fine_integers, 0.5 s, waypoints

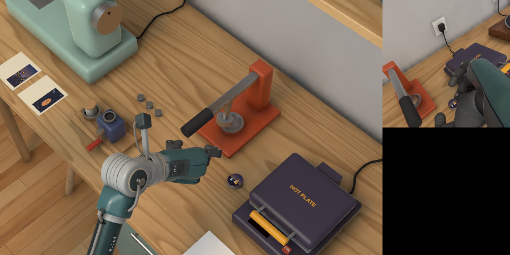R 597 -314 229, 61 46 -65, 59 -81 -3, 29, tips 16 16 112, 16 77 110, 6 43 74, -10 40 66, -22 39 59. Camera 99 -852 1378, 38 41 -83, 72 -70 -2
59749,-31383,22946,-24946,-7984,-11426,2938,1569,1560,11157,1609,7655,10968,601,4342,7384,-1000,4037,6568,-2157,3927,5906

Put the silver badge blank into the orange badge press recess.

63238,-35368,12494,-26476,-7353,-10347,2065,1554,2272,10895,1695,7038,10659,630,4341,6922,-970,4030,6116,-2103,3920,5599
